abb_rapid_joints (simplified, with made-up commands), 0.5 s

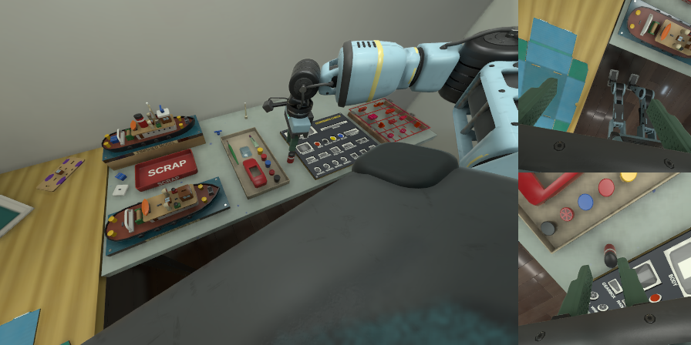R joints 129 65 -114 110 -88 77 -19, 462 -353 106, 0 1 -100, 89 -45 0, 32. L joints 12 137 35 108 137 -88 37, 398 297 403, 0 0 -100, 0 -100 0, 110. Torso joints 421. Base. Head -32 54. Camera 167 -39 519, 49 -31 -81, -54 -84 0
T_ROB_R: MoveAbsJ [128.6,64.5,-114.0,109.8,-88.3,76.7,-19.4], v10, fine, tool0;
T_ROB_R: g_MoveTo 32.1;
T_ROB_L: MoveAbsJ [11.8,136.6,35.2,107.5,137.3,-88.5,37.3], v10, fine, tool0;
T_ROB_L: g_MoveTo 110.0;
Set_torso [421.5];
Set_base [0.0,0.0,0.0];
Set_head [-32.4,54.4];

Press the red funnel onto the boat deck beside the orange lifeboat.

T_ROB_R: MoveAbsJ [125.1,65.5,-115.0,108.2,-91.0,73.8,-21.1], v80, fine, tool0;
Set_base [0.1,0.0,0.0];
